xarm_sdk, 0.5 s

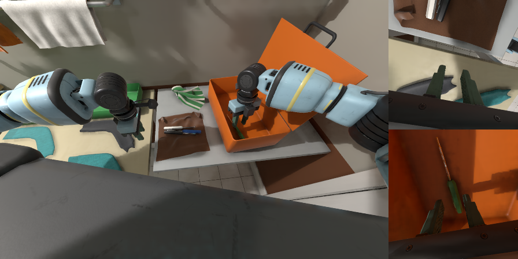R 539 -130 842, -15 -9 -99, 48 -88 1, 35. L 403 259 873, 1 0 -100, -96 -29 0, 29. Base. Head 9 57. Camera 179 11 1307, 53 9 -84, 16 -99 0
right.set_servo_cartesian([539.1, -130.1, 842.3, 179.7, 9.8, 28.5])
right.set_gripper_position(269)
left.set_servo_cartesian([402.8, 259.3, 873.4, -179.8, -0.3, -73.3])
left.set_gripper_position(220)
base.move(0.0, 0.0, 0.0)
head.move(9.3, 57.2)

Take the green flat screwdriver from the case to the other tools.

right.set_servo_cartesian([539.0, -130.4, 835.4, 179.7, 9.7, 28.5])
left.set_servo_cartesian([402.7, 259.3, 873.4, -179.8, -0.3, -73.3])
head.move(9.2, 57.2)
